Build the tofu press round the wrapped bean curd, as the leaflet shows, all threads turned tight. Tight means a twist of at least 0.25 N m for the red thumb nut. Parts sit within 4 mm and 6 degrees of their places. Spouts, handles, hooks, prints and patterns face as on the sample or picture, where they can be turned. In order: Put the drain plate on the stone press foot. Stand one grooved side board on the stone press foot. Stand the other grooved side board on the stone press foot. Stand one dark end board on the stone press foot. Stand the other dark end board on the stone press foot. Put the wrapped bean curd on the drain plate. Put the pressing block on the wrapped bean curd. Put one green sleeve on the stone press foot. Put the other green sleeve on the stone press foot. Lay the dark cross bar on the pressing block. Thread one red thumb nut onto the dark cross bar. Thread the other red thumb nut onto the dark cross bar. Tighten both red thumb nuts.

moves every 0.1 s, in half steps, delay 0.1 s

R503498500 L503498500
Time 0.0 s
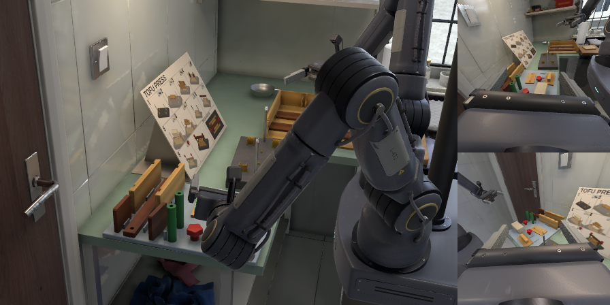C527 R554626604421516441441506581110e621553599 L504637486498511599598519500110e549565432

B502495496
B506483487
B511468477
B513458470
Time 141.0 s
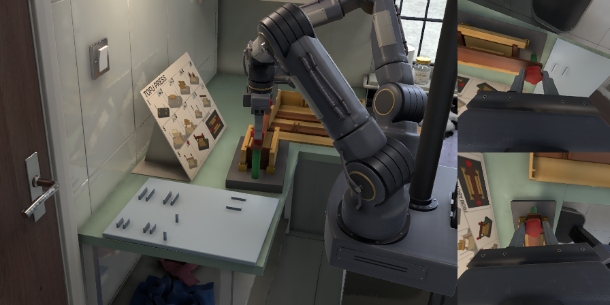C527 R536659653501600501598499482035e608570644 L526659592500600500488500401035e532569520

R500498497500610500500 L501498498500608500500
R500498497502610501500 L501498498500606500500e471524492
R500498497502612501500 L501498498500610500500
R500498497502610501500 L501498498500608500500
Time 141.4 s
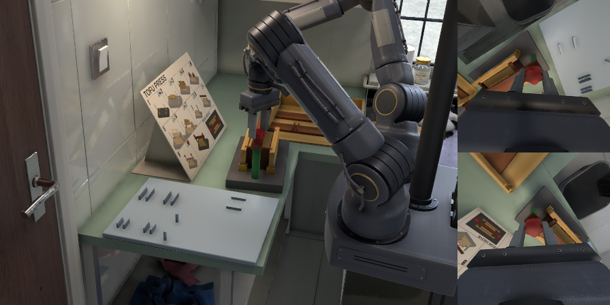C527 R536659653502600500556499417035e606568641 L526659592500600499421499438035e527573519

R500498497502610501500 L501498498501610498500
R500498497502612501500 L501498498500610497500e472528493
R500496497502608501500 L501498498500608500500
R500496497502608501500e495494491 L501498498500608500500
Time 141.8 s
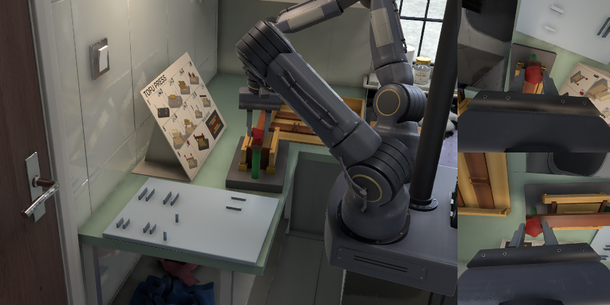C527 R536659653502600499480500402035e604565638 L526659592500600499401500513035e521578517

R500496497502612501500 L501498498500610500500
R500496497503610500500 L501498498500606500500e475530496
R500496497503610500500 L501498498501608498500
R500496497501608498500 L501498498500608497500
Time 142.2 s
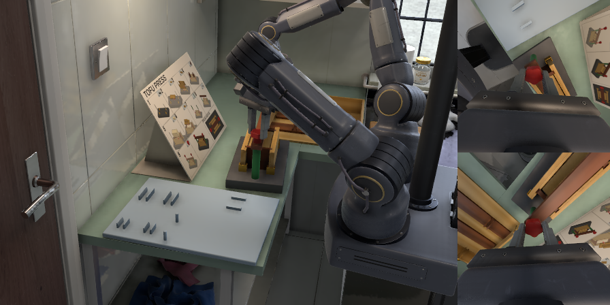C527 R536659652501600499416500446035e603563635 L526659592499600499439500579035e517583516

R500496497500610500500 L501498498498610499500
R500496497500610500500 L501498498500608500500e481530498
R500496497501612498500 L501498498500608500500
R500496497501610498500 L501498498500608500500
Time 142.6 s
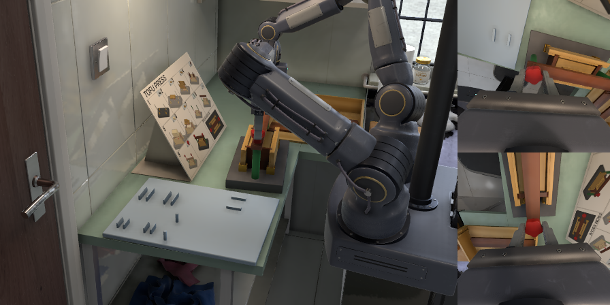C527 R536659652500600499405500531035e601561631 L526659592499600500521500598035e512590516

R500496497500610500500 L501498498500610500500e484528500
R500496497500610500500 L502498497500608500500
R500496497500610500500e492496491 L502498497500608500500
R500496497500602500500 L502498497498600499500
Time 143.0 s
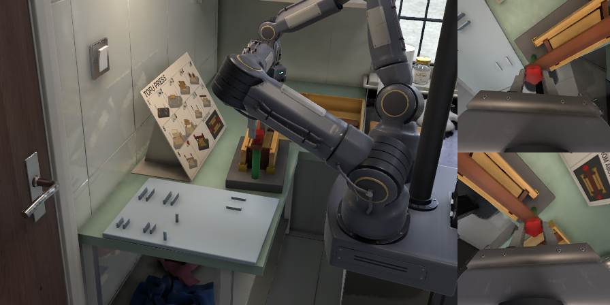C527 R536659653500600499447500585035e599560628 L526659592499600500579501562035e510594516

R500496497500590500500 L502496497498590499500e489526501
R500496497502566501500 L501496498500566500500
R500496497502532501500 L501496498501532498500
hold
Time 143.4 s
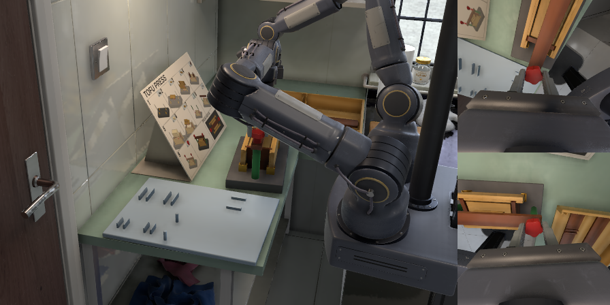C527 R536659653500600500507500600035e598559626 L526659592499600500600501504035e508599516

hold
R500496497500500500511 L501496498500500500512
hold
hold
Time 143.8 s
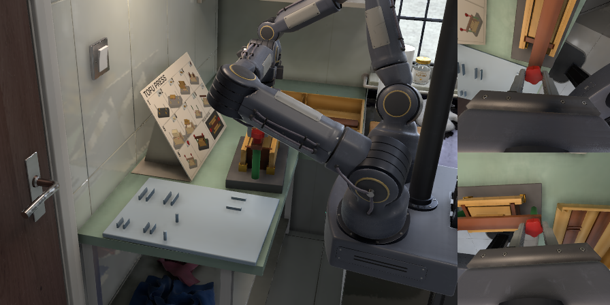C527 R536659653500600500512500599035e598559626 L526659592500600500600500501035e508599516

hold
L501500496
hold
R503498500502494501500 L501500496500494500500
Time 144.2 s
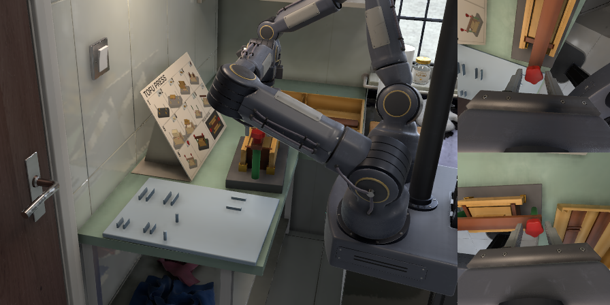C527 R536659652500600500511500599046e598559626 L526659592500600500600500501047e508599516

R501498498502468501500 L502498497500470500500
R502498497500438500500 L501498498500440500500
R502498497500414500500 L501498498502414501500e508482499
R501498498500398500500 L501498498502398501500
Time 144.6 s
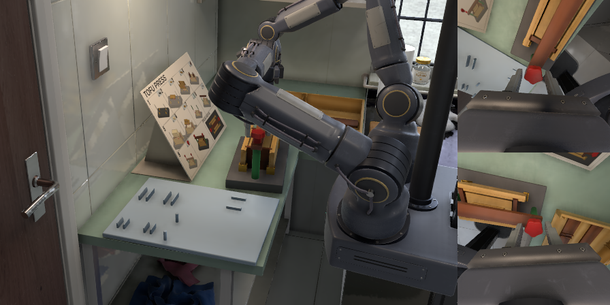C527 R536659652500600500482500598046e599559627 L526659592500600500596500529047e508597516

R501498498500390500500 L502498497500392500500
R501498498500390500500 L501498498500392500500e512478502
R501498498502390501500 L501498498500390500500
R502498497502390501500 L501498498500390500500
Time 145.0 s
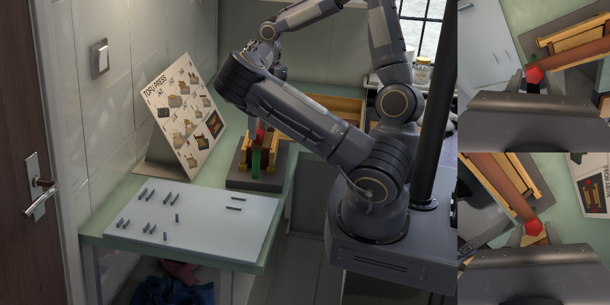C527 R536659653500600499418500557046e600561630 L526659592500600500548500588047e511592516

R502498497502388501500e509510520 L501498498502392501500e514476501
R501498498500390500500 L501498496502392501500
R501500498500390500500 L502500497500392500500
R501498496500390500500 L500498497500392500500
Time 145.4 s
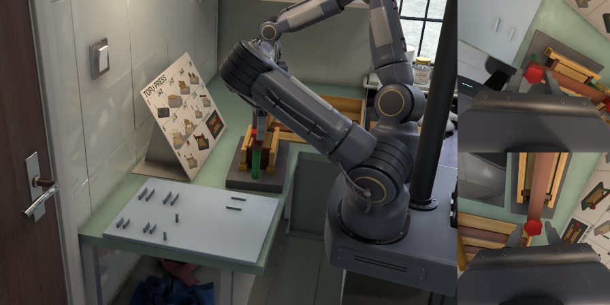C527 R536659653499600499402499482046e603562633 L526659592499600500473500596047e514587516

R501498496502388501500 L501498498500390500500e518478504
R501498498502392501500 L501498498500392500500
R501498498501392498500 L501500498500392500500
R501498498501388498500 L500498497502390501500
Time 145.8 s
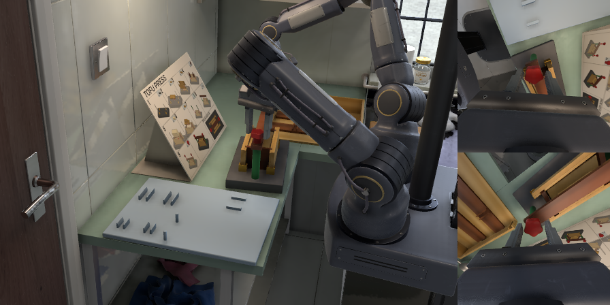C527 R536659653500600499452499412046e604564637 L526659592500600500408500540047e520580517

R501498498502388501500 L501498496500390500500e520478503
R502498497502390501500 L502498497500392500500
R501498496500390500500e508516522 L501498498500390500500
R500498497500390500500 L501498498502392501500
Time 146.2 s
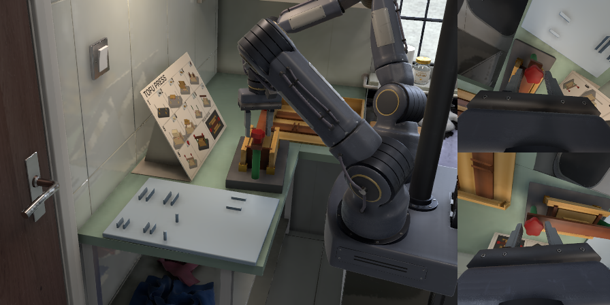C527 R536659652500600500520500402046e605566639 L526659592500600499404500473047e523576518

R501498498500390500500 L500498497502392501500e521482506
R501498498502388501500 L502498497500390500500
R501498498502390501500 L501498496501390498500
R502498497500390500500 L501498498502392501500
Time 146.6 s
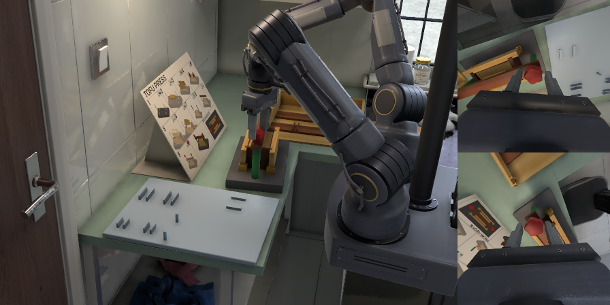C527 R536659653500600500584500446046e607569643 L526659592500600499451499413047e528572519

R502498497500388500500 L502500497500392500500
R500498497502392501500e508520522 L501498498500394500500e523486510
R501498498502402501500 L500498497500402500500
R501498498500420500500 L501498498502420501500
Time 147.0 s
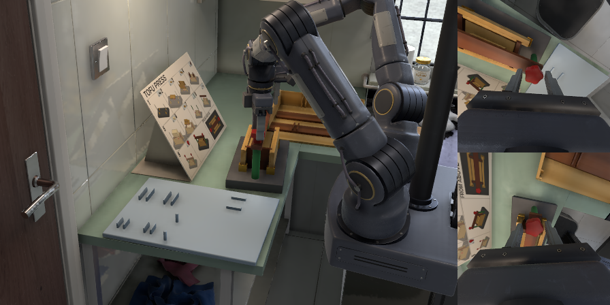C527 R536659653500600500598500521046e609572646 L526659592500600500526500403047e534568521

R500498497500454500500 L501498498502454501500
hold
hold
R502498497500500500483 L502498497500500500483
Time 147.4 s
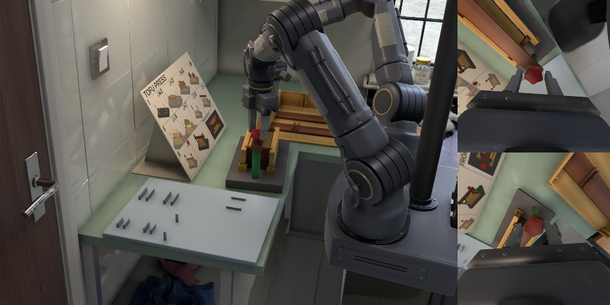C527 R536659653500600500588500547046e610573648 L526659592500600500552500414047e537566522

hold
hold
hold
hold
L500500497
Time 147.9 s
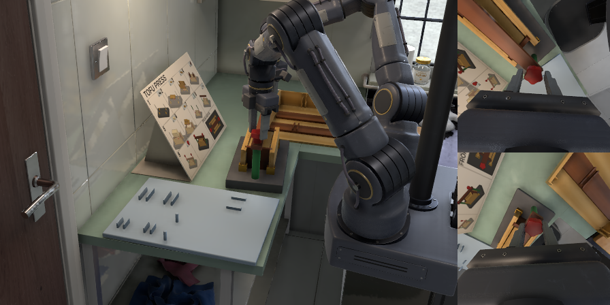C527 R536659653500600500588500547035e610573648 L526658592500600500552500415037e537566522

L500500497500506500500
L500500497500532500500
L500500497500562500500
L500500497500588500500
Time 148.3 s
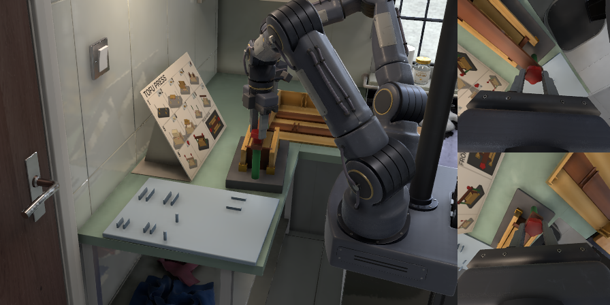C527 R536659653500600500588500547035e610573648 L526659592500600500539500408034e536567522

R500498497502504501500 L500500497500606500500e467522490
R500498497502528501500 L500500497500612500500
R500498497500558500500 L500500497500612500500
R500498497500582500500 L500498497500610500500
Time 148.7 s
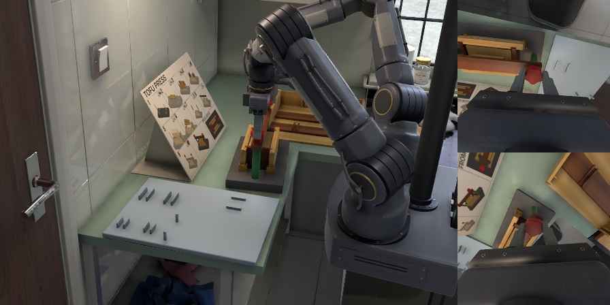C527 R536659653500600500591500540035e610573648 L526659592500600500475500403034e531570520

R500498497500598500500 L500498500500614500500e468526495
R500498497500604500500 L500498500500614500500
R500498497500604500500 L500498500500610500500
R500498497500606500500e492492488 L500498500500612500500
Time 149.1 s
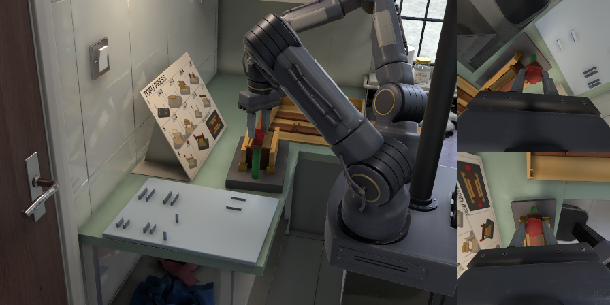C527 R536659653500600500597500477035e608570644 L526659592500600500413500450034e525574518

R500498497500604500500 L500498500500610500500
R500498497500606500500 L501498498500614500500e471530495
R500498497498606499500 L501498498500614500500
R500498497497602500500 L503498500500612500500
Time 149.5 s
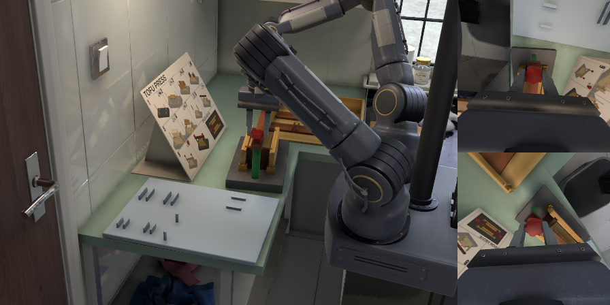C527 R536659653500600500555500416035e606567641 L526659592500600499404500529034e520579517

R500498497499606502500 L503498500501614498500
R500498497499604502500 L503498500501612498500e478530495
R500498497497604500500 L503498500500612500500
R500498497497604500500 L503498500500614500500
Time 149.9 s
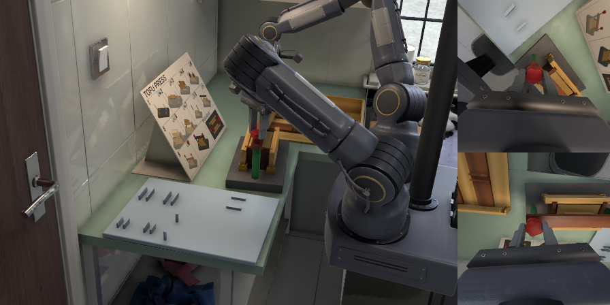C527 R536659653500600500484500401035e605565638 L526659592499600500454500589034e516585516

R500498497499606502500 L503498500500612500500e480532499
R500498497499602502500 L504498498498596499500
R500498497499606502500e495496493 L502498497498582499500
R500498497499604502500 L502498497498548499500
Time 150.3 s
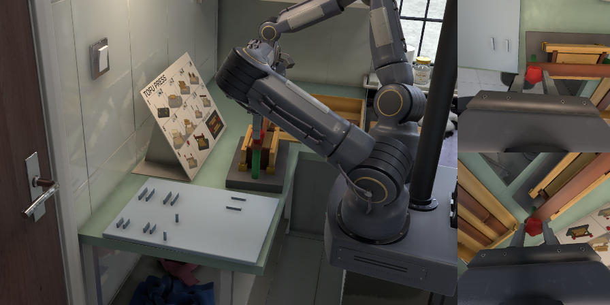C527 R536659653500600500421500439035e603563635 L526659592499600500529500596034e512590516

R500498497499604502500 L502498497500520500500
R500498497499602502500
R500498497499600502500
R500498497499592502500
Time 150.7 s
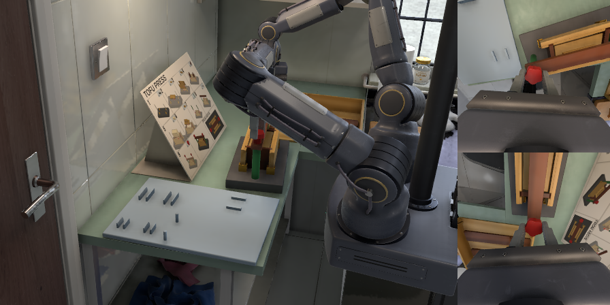C527 R536659653500600500400500509035e602562632 L526659592499600500550500587034e511592516

R500496497500576503500
R500496497502544501500
hold
hold
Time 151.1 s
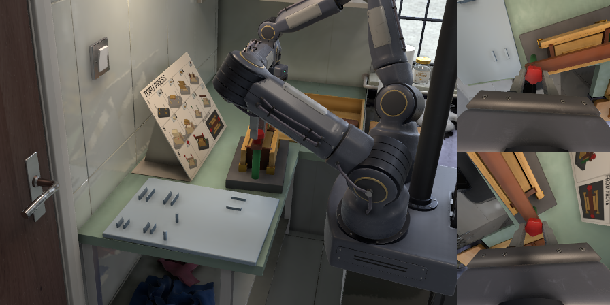C527 R536659653500600500419500559035e600561630 L526659592499600500550500587034e511592515

hold
R500496497502534501500
R500496497502568501500
R500496497502582501500
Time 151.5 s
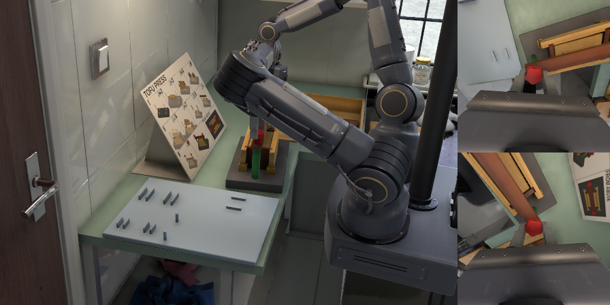C527 R536659653500600500430500572035e600560629 L526659592499600500549500587034e511592515

R500496497502576501500 L502498497500506500500
R500496497502548501500e498500499 L502498497500534500500
R500496497502520501500 L502498497498564499500
L502498497498580499500
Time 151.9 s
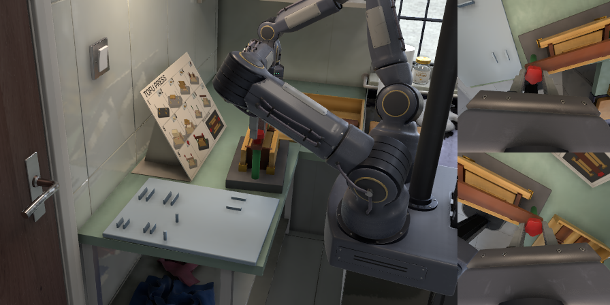C527 R536659653500600500467500595035e599560628 L526659592499600500562500578034e510593515

L502498497500580500500e489524504
L502498497500554500500
hold
hold
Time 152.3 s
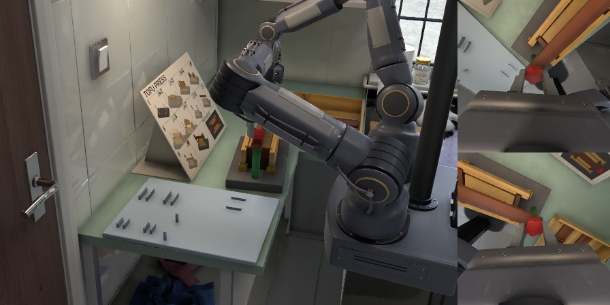C527 R536659653500600500468500595035e599560628 L526659592500600500590500544034e509596516

hold
R500496497502498501512 L502498497500500500512
hold
hold
hold
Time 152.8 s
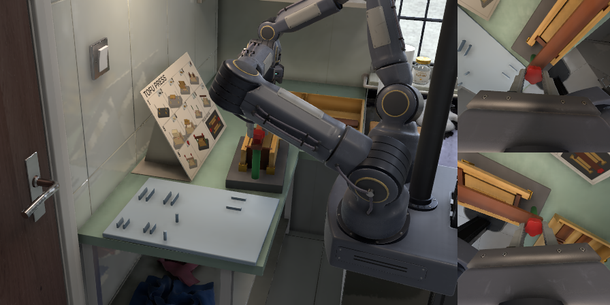C527 R536659653500600500468500595035e599560628 L526659592500600500590500543041e509596516

hold
R503500500500500500500
R503500500500486500500 L501498498500486500500
R501498498500460500500 L501498498500460500500
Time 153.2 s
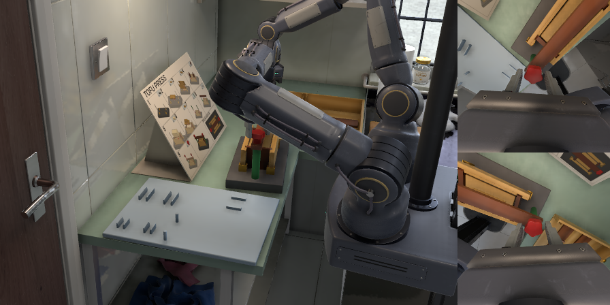C527 R536659652500600500468500595047e599560628 L526659592500600500590500543046e509596516

R502498497500436500500 L501498498500436500500
R502498497500418500500 L500498497500418500500e508484499
R502498497500410500500 L500498497500410500500
R500498497500408500500 L502500497500408500500
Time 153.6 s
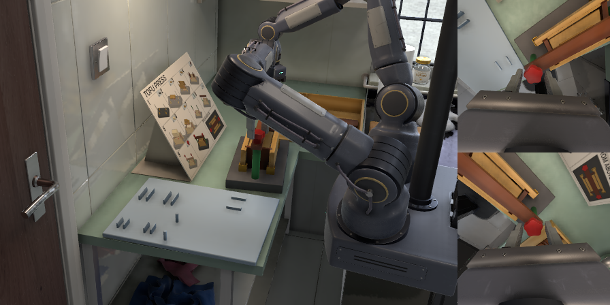C527 R536659653500600500433500574047e600561630 L526659592500600500566500576046e510593516

R501498498502408501500 L502498497500408500500e512480502
R501498498500406500500 L502498497500406500500
R500498497500412500500 L500498497500412500500
R500498497500424500500 L501498498502424501500
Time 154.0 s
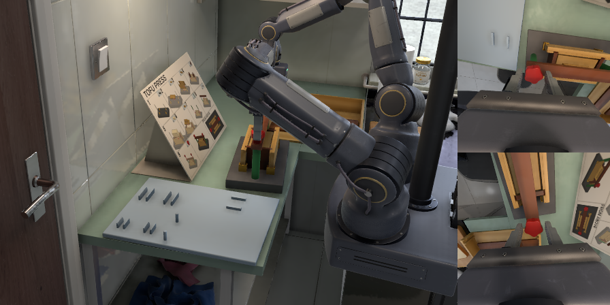C527 R536659653500600500401500516047e602562632 L526659592500600500504500600046e513589516

R502498497500444500500 L501498498500444500500
R502498497500474500500 L501498498500474500500e500500500
hold
R501498498500500500500 L501500496500500500500
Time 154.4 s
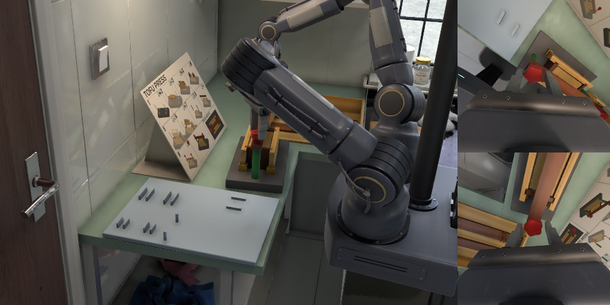C527 R536659652500600499403500476047e602562633 L526658592500600500465500594046e515585516

R501498498500500500483 L502498497500500500483
hold
L501498498
hold
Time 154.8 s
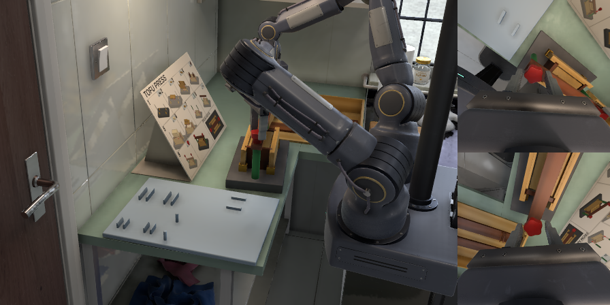C527 R536659652500600499403500476047e602562633 L526659592500600500465500594046e515586516

hold
hold
hold
hold
R500498497500514500500
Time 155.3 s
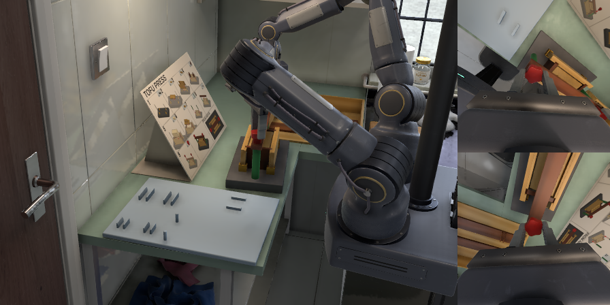C527 R536659653500600499403500476035e602562633 L526659592500600500465500594034e515586516

R500498497500542500500
R500498497502568501500
R500498497502586501500e497496495
R500498497500590500500
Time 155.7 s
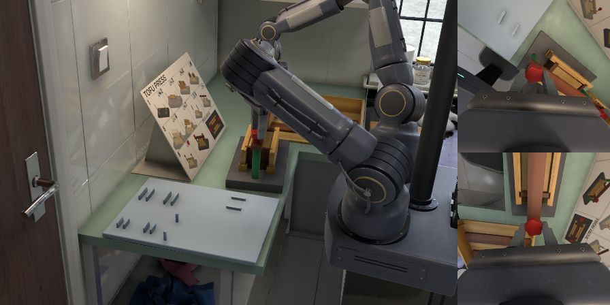C527 R536659653500600500401500510035e602562632 L526659592500600500465500594034e515586516

R500498497500582500500
R500498497500556500500 L500500497500514500500
R500498497500528500500 L500500497500542500500
L500500497500568500500
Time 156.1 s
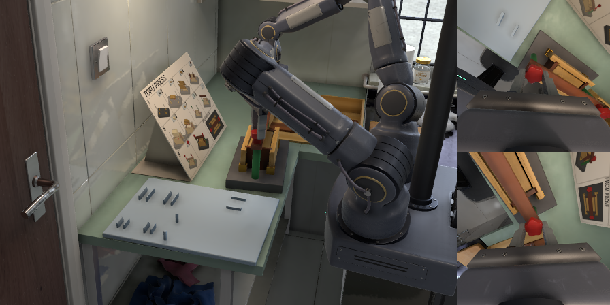C527 R536659653500600500418500557035e601561631 L526659592500600500472500596034e515586516

L500500497500584500500e486524499
L500500497500590500500
L500498497500582500500
L501498498500558500500
